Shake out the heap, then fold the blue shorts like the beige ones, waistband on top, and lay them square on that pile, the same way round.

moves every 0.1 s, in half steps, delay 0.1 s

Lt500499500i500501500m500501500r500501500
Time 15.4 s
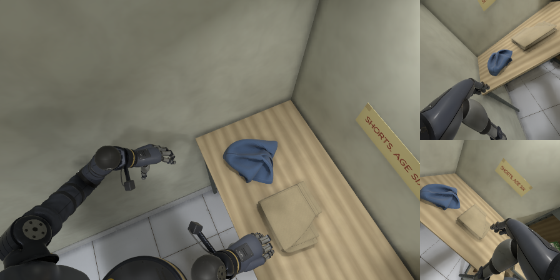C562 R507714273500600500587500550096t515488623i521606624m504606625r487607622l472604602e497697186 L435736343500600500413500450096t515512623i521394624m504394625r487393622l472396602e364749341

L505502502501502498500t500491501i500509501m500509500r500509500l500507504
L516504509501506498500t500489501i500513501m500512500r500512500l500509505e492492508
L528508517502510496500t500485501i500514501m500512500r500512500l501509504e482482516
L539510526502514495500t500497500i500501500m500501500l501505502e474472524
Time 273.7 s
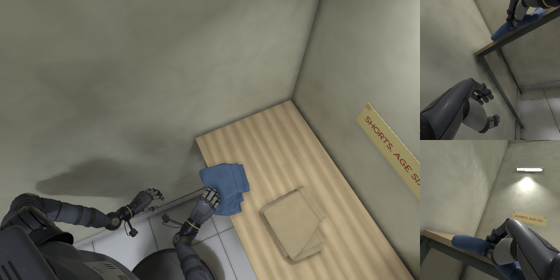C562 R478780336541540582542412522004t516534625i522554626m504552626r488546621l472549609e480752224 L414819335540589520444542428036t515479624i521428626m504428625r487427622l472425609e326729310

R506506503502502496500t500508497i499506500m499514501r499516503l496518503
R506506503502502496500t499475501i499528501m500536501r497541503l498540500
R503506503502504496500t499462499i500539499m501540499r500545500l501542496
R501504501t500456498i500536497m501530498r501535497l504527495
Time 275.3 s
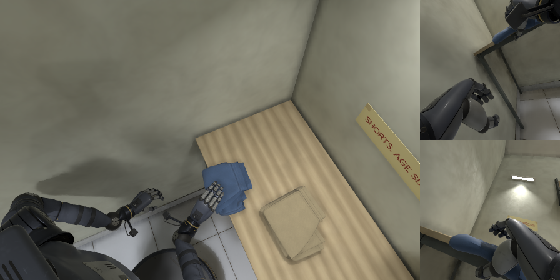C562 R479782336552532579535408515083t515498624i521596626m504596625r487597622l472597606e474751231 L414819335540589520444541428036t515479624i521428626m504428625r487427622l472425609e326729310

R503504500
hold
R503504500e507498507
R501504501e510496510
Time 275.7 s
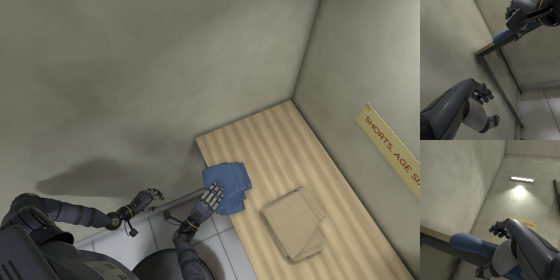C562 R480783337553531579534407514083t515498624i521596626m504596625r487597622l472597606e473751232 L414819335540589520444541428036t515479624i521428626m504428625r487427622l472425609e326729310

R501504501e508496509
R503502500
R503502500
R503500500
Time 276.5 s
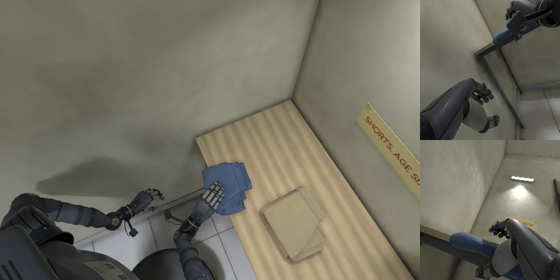C562 R480784337553532579534407514083t515498624i521596626m504596625r487597622l472597606e475750234 L414819335540589520444541428036t515479624i521428626m504428625r487427622l472425609e326729310

R510498499t500507500i500496500m500494500r500496500l500496502
R517496500500502500500
R518496502i500496500r500496500
R514496503t500506500i500496500m500495500r500496500l501496502
R508492503t500506500i500496500m500495500r500496500l501496501
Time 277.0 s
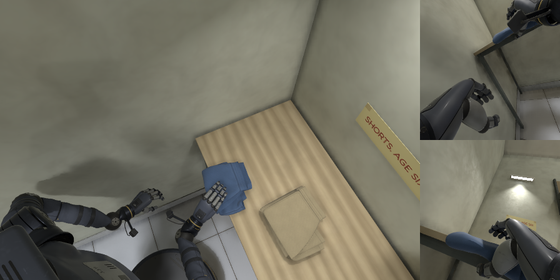C562 R483783337553532579535407514073t515504624i521592626m504591625r487593622l472593608e477750233 L414819335540589520444541428036t515479624i521428626m504428625r487427622l472425609e326729310

R501488501t500506500i500496500m500495500r500496500l500495501
R499484499t500505500i500496500m500495500r500496500l500496500
R497484497t500505500i500495500m500495500r500496500l499499499
R499482499i500495500m500495500r500495500l499501499
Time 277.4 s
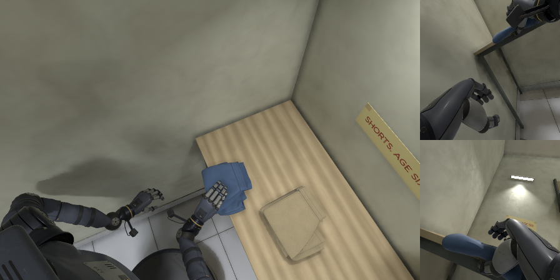C562 R484781337553532578535407514061t515510624i521588625m504585625r488588622l473585610e478750232 L414819335540589520444541428036t515479624i521428626m504428625r487427622l472425609e326729310

R499482499t500504500i500495500m500495500r500495500l499503498
R499484499t500504500i500495500m500495500r500495500l499503498
R497486500i500495500m500495500r500495500l499504498
R497488500t500504500i500495500m500495500r500495500l499508498
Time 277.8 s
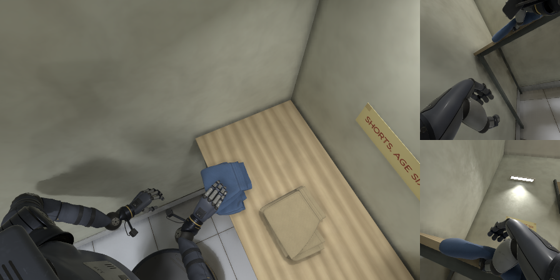C562 R484777337553532578535407514051t515514624i521581625m504579625r488582622l473582611e480750230 L414819335540589520444541428036t515479624i521428626m504428625r487427622l472425609e326729310

R499490499i500495500m500495500r500495500
R499494499t500504500i500495500m500496500r500495500
R499498499i500495500m500496500r500495500
R496500498t500504500i500495500m500496500r500494500
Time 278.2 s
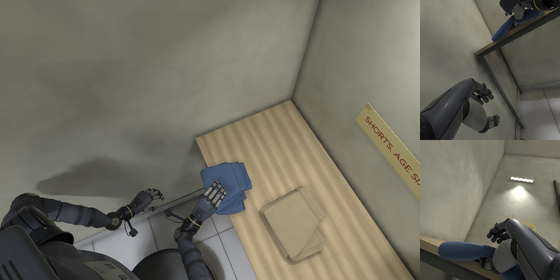C562 R483775337553532578535407514041t515518624i521575626m504573625r488576622l472590609e480750230 L414819335540589520444541428036t515479624i521428626m504428625r487427622l472425609e326729310

Ri500495500m500496500r500494500
R497502500t500503500i500494500m500496500r500494500
R499506499t500503500i500494500m500496500r500494500
R499506499t500504500i500494500m500496500r500494500
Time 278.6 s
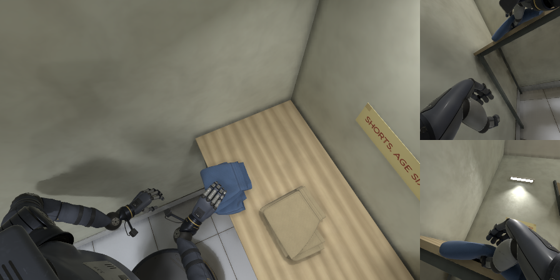C562 R483775337553532578535407514033t515521624i521569626m504568625r488569622l472590609e480751230 L414819335540589520444541428036t515479624i521428626m504428625r487427622l472425609e326729310

R499506499i500494500m500496500r500494500
R497504500t500504500i500494500m500496500r500494500
R496506498t500504500i500494500m500496500r500494500
R497506497t500504500i500494500m500496500r500494500
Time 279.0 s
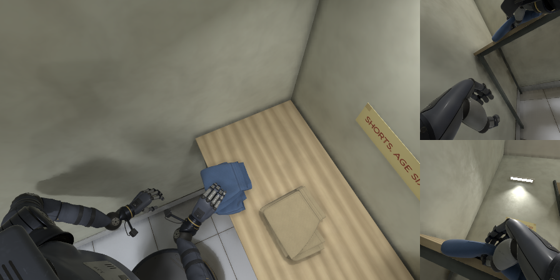C562 R482777337553532579535407514023t515524624i521562626m504563625r488562622l472590609e479751230 L414819335540589520444541428036t515479624i521428626m504428625r487427622l472425609e326729310

R499506499t500504500i500494500m500495500r500494500
Rt500505500i500494500m500495500r500494500
R497502500t500505500i500494499m500495500r500494499
Rt500505500i500493499m500495500r500494499
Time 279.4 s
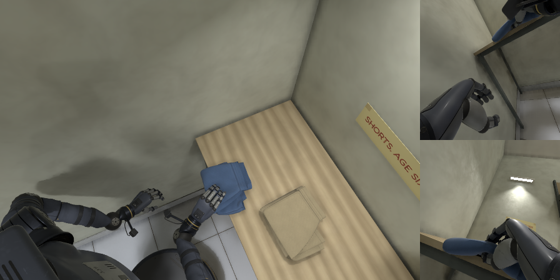C562 R482778336553532579535407514013t515528625i521555626m504558625r488555622l472590609e479751230 L414819335540589520444541428036t515479624i521428626m504428625r487427622l472425609e326729310

Rt500505500i500494499m500495500r500494500
Rt500506500i500494499m500495500
Rt500508499m500495500
Rt500503499m500495500r500498499
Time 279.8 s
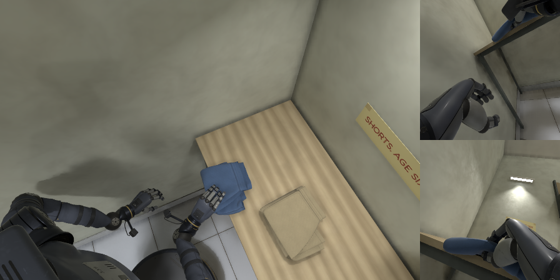C562 R481778336553532579535407514007t515530626i521551626m504552626r487549622l472590609e478751231 L414819335540589520444541428036t515479624i521428626m504428625r487427622l472425609e326729310

Rt500512497i499495498m500498499
Rt502526491i498488495m500494496
Rt504539484i498482492m500492495l500499500
Rt505541481i498480490m501490494
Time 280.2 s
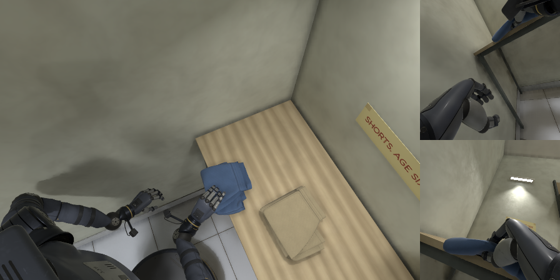C562 R481778336553532579535407514004t515530625i520549625m504550626r487548622l472590609e478751231 L414819335540589520444541428036t515479624i521428626m504428625r487427622l472425609e326729310

Rl500498500
Rl500498501
Rl500497501
R503496500499500501500
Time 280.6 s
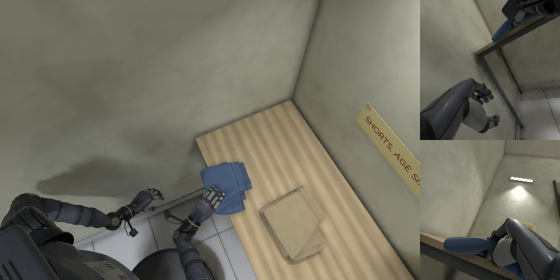C562 R481778336553532579535407514003t516532625i522550626m506551626r487549622l472588609e478751230 L414819335540589520444541428036t515479624i521428626m504428625r487427622l472425609e326729310

R503488500498500504500l501500500
R503478500497498506500l501501500
R507466502497498508500
R510454502495496513500l500501500
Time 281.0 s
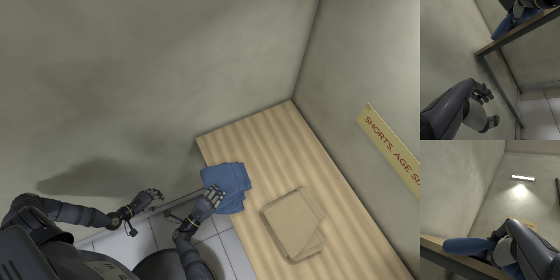C562 R482775337552535578537409516003t516532625i522550626m506551626r487549622l472588610e480751229 L414819335540589520444541428036t515479624i521428626m504428625r487427622l472425609e326729310

R511444503493496515500
R516438502493496515500
R518438502495496515500
R520438500494496514500
